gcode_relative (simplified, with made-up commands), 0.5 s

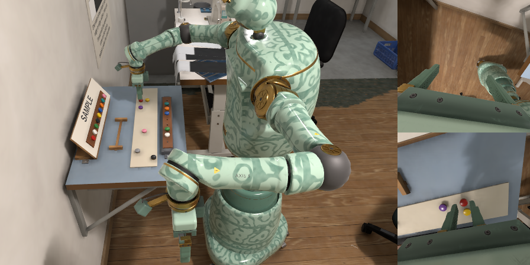R 492 -299 895, -1 0 -100, -3 -100 0, 28. L 365 546 1057, 0 0 -100, 0 -100 0, 110. Base. Camera 400 966 1712, -11 -76 -64, -99 12 3

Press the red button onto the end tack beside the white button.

T1 G91 G1 X0.4 Y-0.3 Z-20.1
